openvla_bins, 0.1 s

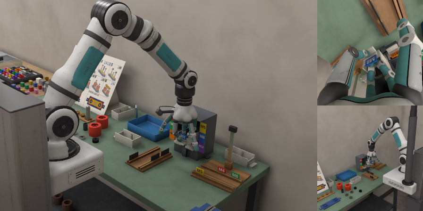R 95 128 1610, -2 92 40, 69 -28 67, 12, tips 0 -15 145, 92 -29 144, 6 12 148, -5 12 148, -96 -31 143. Base. Camera 852, 4 -92 -38

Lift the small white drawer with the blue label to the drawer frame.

128 128 128 128 128 128 24 128 128 128 128 128 128 128 128 128 126 128 128 128 128 128 128 128 128
